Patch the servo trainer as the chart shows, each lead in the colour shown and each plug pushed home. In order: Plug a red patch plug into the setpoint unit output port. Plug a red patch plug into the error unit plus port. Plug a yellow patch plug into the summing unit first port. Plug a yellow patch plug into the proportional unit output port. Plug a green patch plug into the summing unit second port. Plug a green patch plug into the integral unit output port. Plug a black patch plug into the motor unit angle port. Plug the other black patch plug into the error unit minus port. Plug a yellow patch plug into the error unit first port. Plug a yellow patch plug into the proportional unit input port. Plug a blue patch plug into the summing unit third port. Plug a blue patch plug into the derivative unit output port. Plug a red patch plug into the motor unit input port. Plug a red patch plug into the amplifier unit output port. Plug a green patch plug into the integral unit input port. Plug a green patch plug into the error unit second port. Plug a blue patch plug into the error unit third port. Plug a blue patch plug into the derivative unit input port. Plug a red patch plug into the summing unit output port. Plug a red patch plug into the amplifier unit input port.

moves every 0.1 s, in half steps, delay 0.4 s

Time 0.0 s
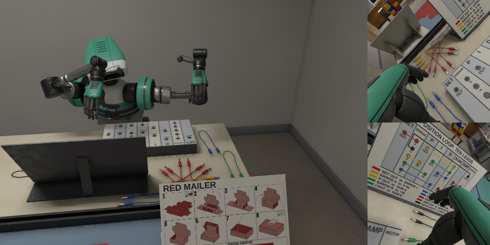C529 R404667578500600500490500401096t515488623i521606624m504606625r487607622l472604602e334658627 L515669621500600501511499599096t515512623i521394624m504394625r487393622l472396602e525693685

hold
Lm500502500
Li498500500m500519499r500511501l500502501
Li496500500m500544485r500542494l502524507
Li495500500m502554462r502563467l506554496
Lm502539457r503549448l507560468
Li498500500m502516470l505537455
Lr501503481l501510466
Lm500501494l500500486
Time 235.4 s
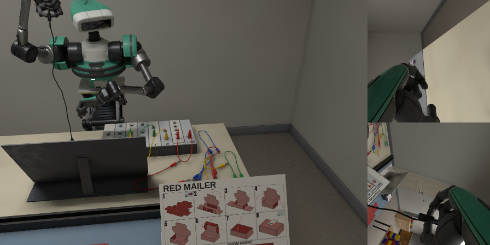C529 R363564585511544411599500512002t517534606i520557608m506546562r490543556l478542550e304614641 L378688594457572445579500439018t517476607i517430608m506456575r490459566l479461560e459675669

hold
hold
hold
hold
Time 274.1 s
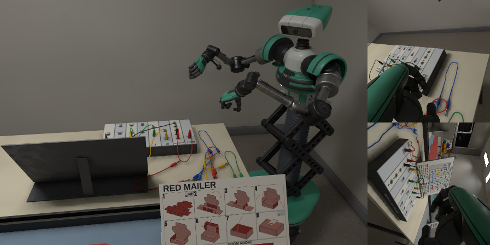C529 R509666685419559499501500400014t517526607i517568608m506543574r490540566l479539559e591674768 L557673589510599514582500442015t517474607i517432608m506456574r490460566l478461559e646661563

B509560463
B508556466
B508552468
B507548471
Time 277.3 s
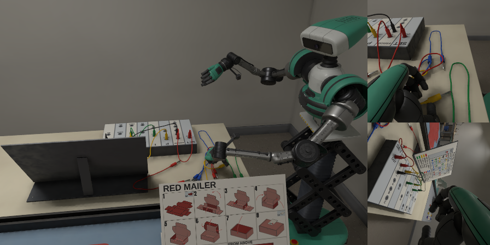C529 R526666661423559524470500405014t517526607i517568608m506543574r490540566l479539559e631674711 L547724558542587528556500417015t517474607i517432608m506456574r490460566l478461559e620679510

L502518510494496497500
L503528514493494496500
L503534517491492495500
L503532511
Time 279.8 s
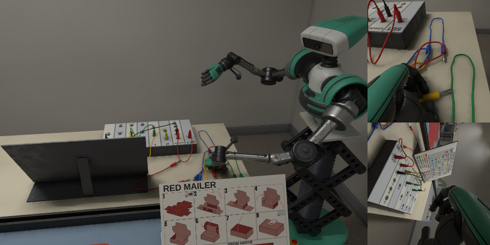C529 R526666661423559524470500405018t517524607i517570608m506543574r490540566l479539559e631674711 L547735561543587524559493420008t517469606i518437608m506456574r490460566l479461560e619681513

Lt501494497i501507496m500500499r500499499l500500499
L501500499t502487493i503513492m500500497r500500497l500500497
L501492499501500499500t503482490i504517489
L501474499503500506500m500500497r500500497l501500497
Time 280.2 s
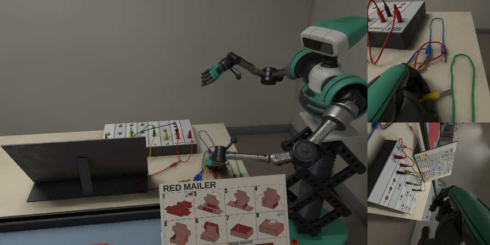C529 R526666661423559524470500405018t517524607i517570608m506543574r490540566l479539559e631674711 L547735561543587524559493420003t517468606i518442609m506456574r490460566l479461560e619681513

L501454499502502513500t502484491i504516490m500500497r500500497l501500497
L501428499498506520500t501488494i503512493m500500497r500500497
L499408499494510524500t501491496i502510495m500500497r500500497l500500498
L497396497489512526500t501489494i503511493m500500497r500500497l500500498
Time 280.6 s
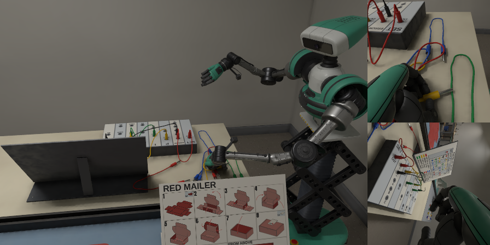C529 R526666661423559524470500405018t517524607i517570608m506543574r490540566l479539559e631674711 L547733561543587525559493420002t518466606i518443608m507456571r490460563l479461557e620681511

L497394497485512524500t501487493i503513492m500500497l500499498
L497392497484512526500t501485492i500515490m500500497r499499498l500499498
L496392496484512526500t503484490i499516489m500500497
L496392496485512527500t503482489i502518488m500499498l500499499e487456482
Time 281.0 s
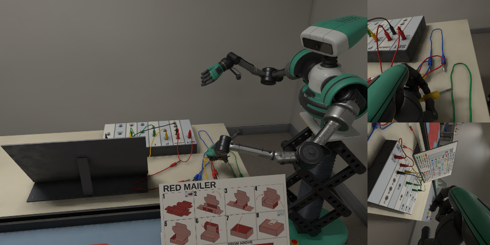C529 R526666661423559524470500405018t517524607i517570608m506543574r490540566l479539559e631674711 L547720561532592521557499418002t518466606i518443608m507456568r491460560l479461554e623679506

L496394496487510526500i503517488r500498499
L496394496487510526500t502486493i503513492m500499499l500499499
R503500497 L497394494488512527500t501491495i501509495m500499499r500499499
R509506481500494500500 L497394497488512527500t501492496i502508496m500500499r500499499l500499499
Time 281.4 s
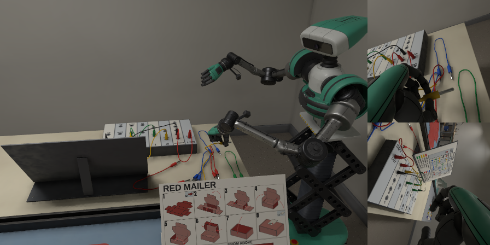C529 R526666661423559524470500405018t517524607i517570608m506543574r490540566l479539559e631674711 L545698560515599508549500413001t517466606i520444608m507456564r490460557l479460552e621672501

R519512460500486503500 L499396499488512527500i502508495
R531518433499478504500 L500408500490512529500
R539522413499472504500 L501424499490510529500
R541526404499468504500 L501442499490510529500
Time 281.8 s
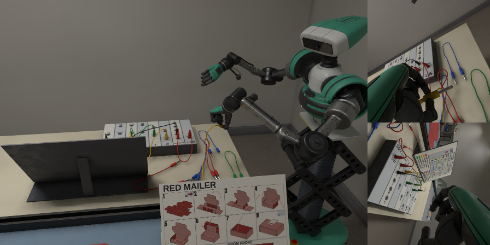C529 R526666660423559524471500404018t517524607i517570608m506543574r490540566l479539559e632674711 L543673558492600497541500409002t518466607i518444608m507454562r490458556l478459551e618661498

R540526403497466506500 L501452499491510527500
R538530404497464506500 L500458500492510529500
R534528406499462504500 L500458500492510529500
R531526406499462504500 L503458500492512529500
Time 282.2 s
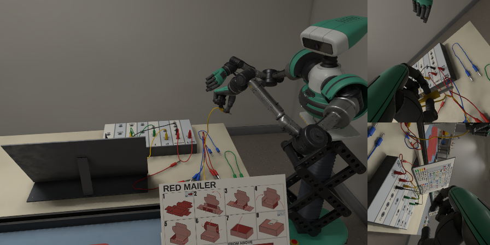C529 R531670647419557512485499401018t517524607i517570608m506543574r490540566l479539559e633676710 L542656558474596490534500406002t518466607i519444609m507455562r490457556l478458550e616656498

R529526409497462506500 L503458500492512529500
R526526412497460506500e482524464 L500458500495510528500
R522524416497460506500 L500458500495510528500
R518522420497462506500 L503458500495510528500
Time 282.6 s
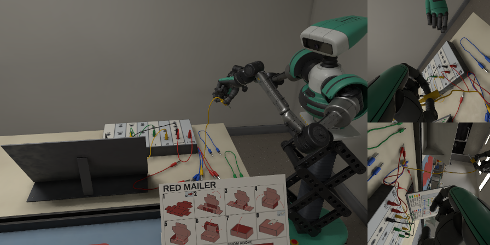C529 R540677623417554487514498401018t517524607i517570608m506543574r490540566l479539559e631682704 L542645557452587487526500403002t518466607i519444609m507455562r490457556l478458550e617653496

R515522426497462506500 L503458500495510528500
R509522429497460506500 L503456500497510530500t501491495i501510494m500500501
R505522433497460506500 L500452500497510530500t502489494i502511493
R501518438499462507500 L500436500497510530500t502487493i503513492
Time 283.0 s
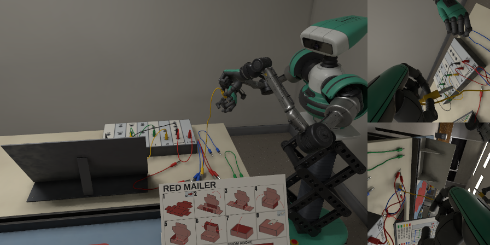C529 R545681606421550466538497408018t517524607i517570608m506543574r490540566l479539559e627685698 L541637557436576487519500402002t518466607i519443609m507455562r490457556l478458550e618652495

R498518443500464506500 L501422501498512528500t501485492i501514491e497480497
R496514455499470504500 L503426500499510524500t502484491i500516489
R498508468497478503500 L503444500500506517500t502482489i504517488
R498502484499488501500 L501468501500504508500
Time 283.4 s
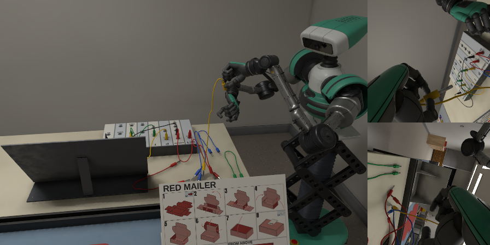C529 R548686590432546444563498422018t517524607i517570608m506543574r490540566l479539559e621688688 L541627558420560490512500401002t518466606i520443609m507455563r490457556l478458550e620652493

hold
R500500500 L500498500499500501500
hold
hold
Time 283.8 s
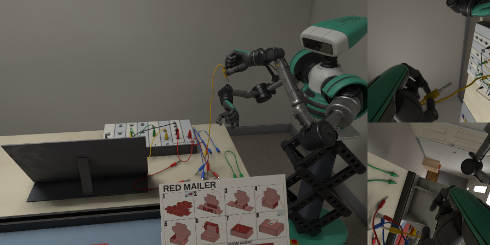C529 R548689579444544429579499438018t517524607i517570608m506543574r490540566l479539559e615688678 L541612558411545495505500400002t519466607i518443609m507455563r490457556l478458550e619648493

hold
hold
hold
hold
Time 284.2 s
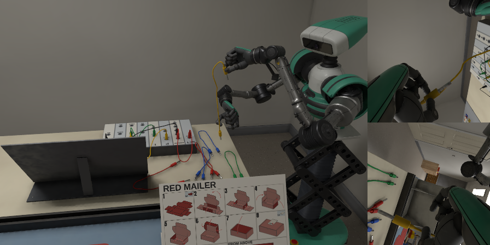C529 R548689578446544428580500440018t517524607i517570608m506543574r490540566l479539559e614687677 L540610558410544496505500400002t519466607i518443609m507455563r490457556l478458550e619648493

hold
hold
hold
hold
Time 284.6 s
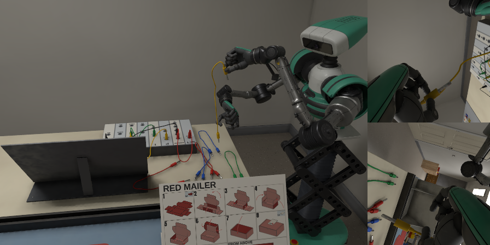C529 R548689578446544428580500440018t517524607i517570608m506543574r490540566l479539559e614687677 L540610558410544496505500400002t519466607i518443609m507455563r490457556l478458550e619648493

hold
hold
hold
hold
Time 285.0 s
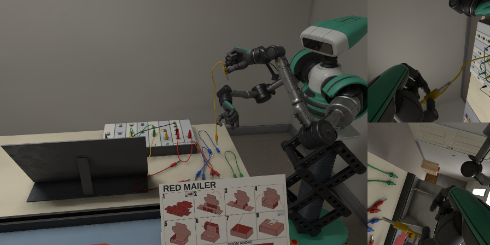C529 R548689578446544428580500440018t517524607i517570608m506543574r490540566l479539559e614687677 L540610558410544496505500400002t519466607i518443609m507455563r490457556l478458550e619648493

hold
hold
hold
hold
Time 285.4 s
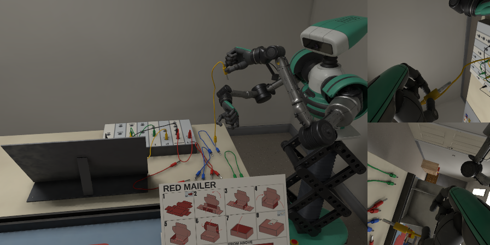C529 R548689578446544428580500440018t517524607i517570608m506543574r490540566l479539559e614687677 L540610558410544496505500400002t519466607i518443609m507455563r490457556l478458550e619648493

hold
hold
hold
hold
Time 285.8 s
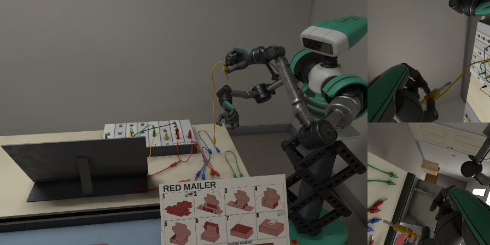C529 R548689578446544428580500440018t517524607i517570608m506543574r490540566l479539559e614687677 L540610558410544496505500400002t519466607i518443609m507455563r490457556l478458550e619648493

hold
hold
hold
hold
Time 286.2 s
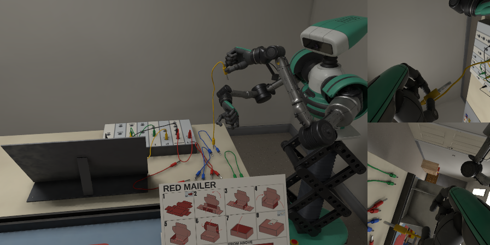C529 R548689578446544428580500440018t517524607i517570608m506543574r490540566l479539559e614687677 L540610558410544496505500400002t519466607i518443609m507455563r490457556l478458550e619648493

hold
hold
hold
hold
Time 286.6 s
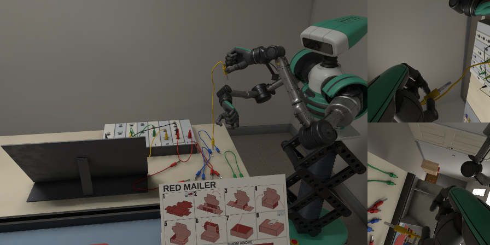C529 R548689578446544428580500440018t517524607i517570608m506543574r490540566l479539559e614687677 L540610558410544496505500400002t519466607i518443609m507455563r490457556l478458550e619648493

hold
hold
hold
hold
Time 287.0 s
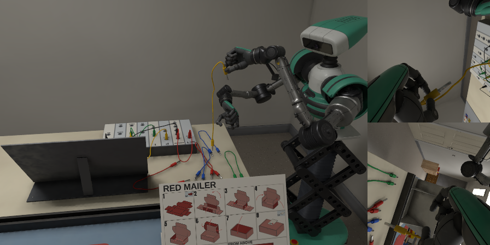C529 R548689578446544428580500440018t517524607i517570608m506543574r490540566l479539559e614687677 L540610558410544496505500400002t519466607i518443609m507455563r490457556l478458550e619648493

hold
hold
hold
hold
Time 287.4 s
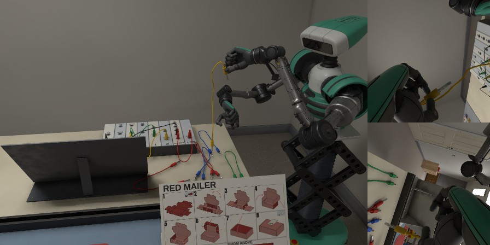C529 R548689578446544428580500440018t517524607i517570608m506543574r490540566l479539559e614687677 L540610558410544496505500400002t519466607i518443609m507455563r490457556l478458550e619648493

hold
hold
hold
hold
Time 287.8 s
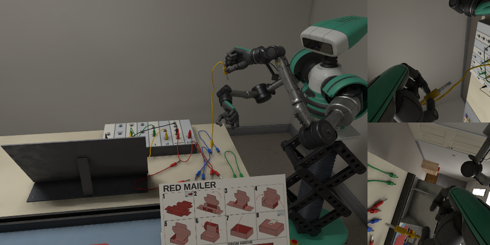C529 R548689578446544428580500440018t517524607i517570608m506543574r490540566l479539559e614687677 L540610558410544496505500400002t519466607i518443609m507455563r490457556l478458550e619648493

hold
Lt500482489
hold
hold
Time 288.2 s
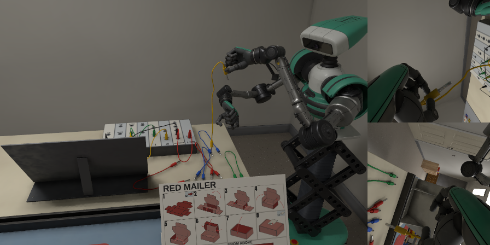C529 R548689578446544428580500440018t517524607i517570608m506543574r490540566l479539559e614687677 L540610558410544496505500400002t519466607i518443609m507455563r490457556l478458550e619648493

hold
hold
R496500496500506500500t500498500i500502500
R493502490501514499500t499493500i499506500
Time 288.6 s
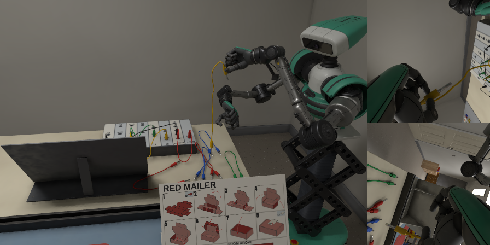C529 R548689578446544428580500440018t517524607i517570608m506543574r490540566l479539559e614687677 L540610558410544496505500400002t518466607i518443609m507455563r490457556l478458550e619648493

R490504482501524499500t499494500
R485504478500530500500
R482502475500532500500t500499500
R484502474499534499500
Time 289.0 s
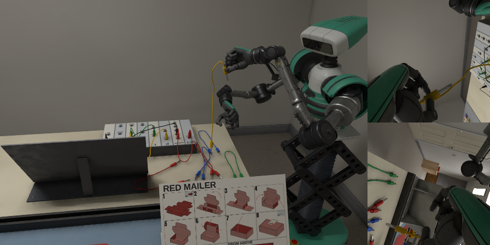C529 R548689578445544429579500438018t517523607i517571608m506543574r490540566l479539559e614687677 L540610558410544496505500400002t518466607i518443609m507455563r490457556l478458550e619648493

R484502474499534499500
R484504474499534499500
R481502474500534500500
R484502474500532500500
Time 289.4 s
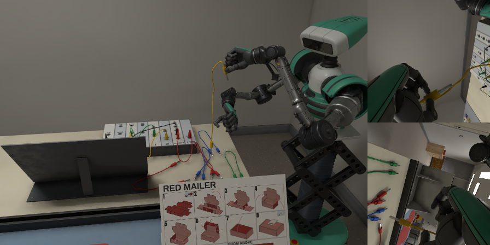C529 R543690574430545444563500422027t516518607i516576608m506543574r490540566l479539559e615689675 L541610558410544496505500400002t518466607i518443609m507455563r490457556l478458550e619648493

R487500479500526500500
R490500485499520499500
R496500493
R500500497500504500500 L501500501
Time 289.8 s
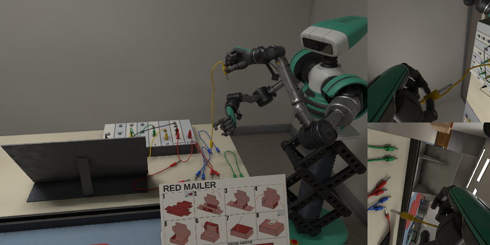C529 R539691569420545460544499410027t516518607i516576608m506543574r490540566l479539559e615691671 L540610558410544496505500400002t518466607i518443609m507455563r490457556l478458550e619648493

hold
hold
hold
R496510499t500503500i500497500
